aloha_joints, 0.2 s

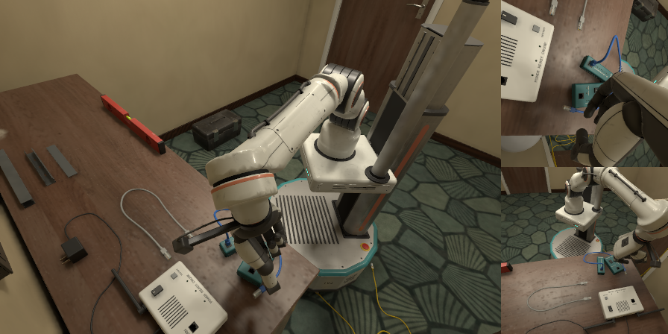R joints -55 50 42 -38 127 78, 401 595 868, -42 45 -79, 16 -82 -55, 12, tips 24 43 155, 24 91 157, 9 62 105, -14 57 94, -30 55 84. Torso joints 345. Camera 480 824 1402, -7 -73 -68, -100 3 7
[-0.957, 0.871, 0.739, -0.670, 2.223, 1.358, 0.09, 0.024, 0.043, 0.155, 0.024, 0.091, 0.157, 0.009, 0.062, 0.105, -0.014, 0.057, 0.094, -0.030, 0.055, 0.084, 0.345]

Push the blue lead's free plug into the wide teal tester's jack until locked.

[-1.010, 0.863, 0.752, -0.770, 2.180, 1.326, 0.09, 0.024, 0.043, 0.155, 0.024, 0.091, 0.157, 0.009, 0.062, 0.105, -0.014, 0.057, 0.094, -0.030, 0.055, 0.084, 0.345]
